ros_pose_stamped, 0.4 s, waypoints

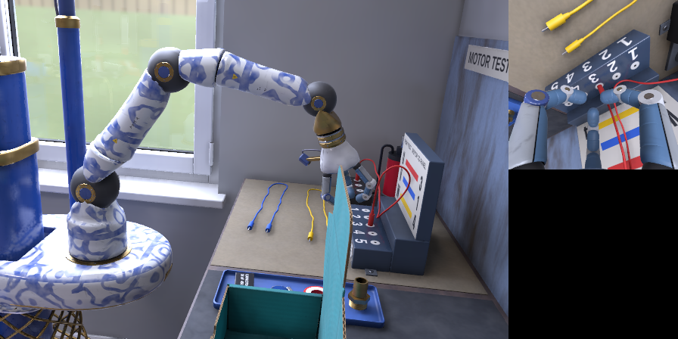R 666 12 109, 40 8 -92, 79 47 38, 23, tips 0 -19 133, 17 10 133, -17 10 133. Base. Camera 530 -1001 496, -9 95 -31, 99 11 6
pose: {position: {x: 0.6657, y: 0.0121, z: 0.1092}, orientation: {x: 0.496, y: 0.844, z: 0.136, w: 0.155}}
gripper: {position: 0.0231}
thumb: {thumb_x: 0.0000, thumb_y: -0.0192, thumb_z: 0.1326}
index: {index_x: 0.0172, index_y: 0.0100, index_z: 0.1328}
middle: {middle_x: -0.0170, middle_y: 0.0097, middle_z: 0.1326}
base: {forward: 0.0000, left: 0.0000, turn_left: 0.000}

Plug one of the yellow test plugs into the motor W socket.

pose: {position: {x: 0.6300, y: 0.0300, z: 0.1044}, orientation: {x: 0.348, y: 0.931, z: -0.005, w: 0.112}}
gripper: {position: 0.0232}
thumb: {thumb_x: 0.0000, thumb_y: -0.0199, thumb_z: 0.1328}
index: {index_x: 0.0175, index_y: 0.0104, index_z: 0.1324}
middle: {middle_x: -0.0171, middle_y: 0.0097, middle_z: 0.1325}
base: {forward: 0.0001, left: 0.0000, turn_left: 0.000}
